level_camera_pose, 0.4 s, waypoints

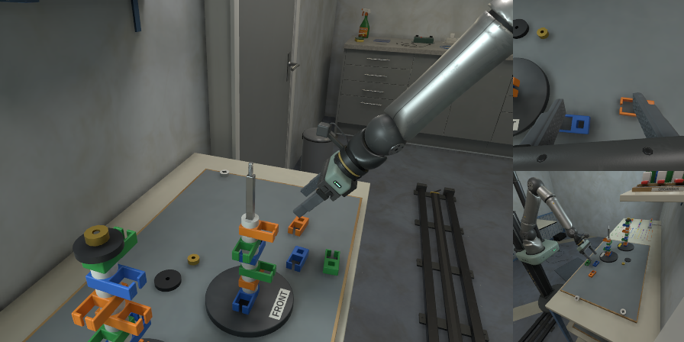R 110 428 685, -62 77 18, 28 0 96, 78. Base. Camera 566, 1 46 89, 100 -2 0
R528607421438577518528500596078 B500500500

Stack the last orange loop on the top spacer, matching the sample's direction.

R534624435444577530546500589078
